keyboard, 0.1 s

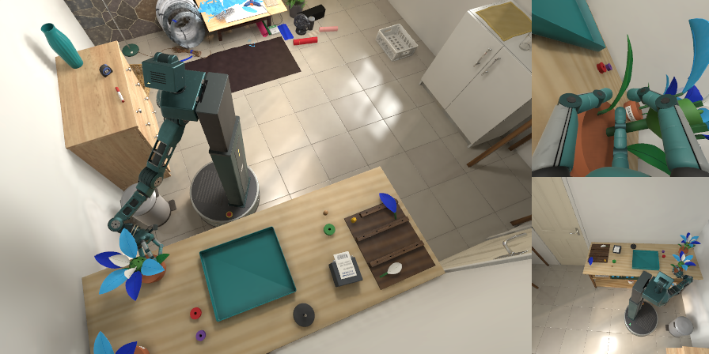R -524 1346 178, 58 12 -81, -64 -55 -53, 27, tips 0 -23 152, 18 10 152, -19 11 152. Base. Camera 1478, -1 92 40, 100 1 0

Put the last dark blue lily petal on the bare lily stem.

> a7 r1 w9 z2
